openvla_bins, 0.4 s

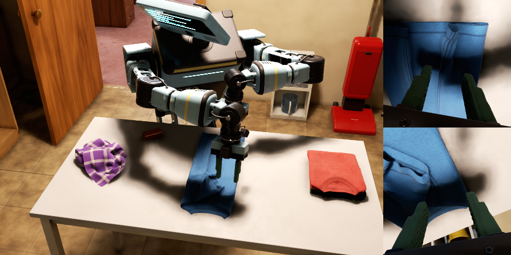R 117 160 1376, -5 95 29, 90 17 -40, 50. L 149 15 1619, -5 90 43, 91 21 -35, 40. Base. Camera 1813, -1 -83 -56

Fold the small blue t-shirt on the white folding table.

128 128 128 128 128 128 117 128 128 128 128 128 128 93 149 178 92
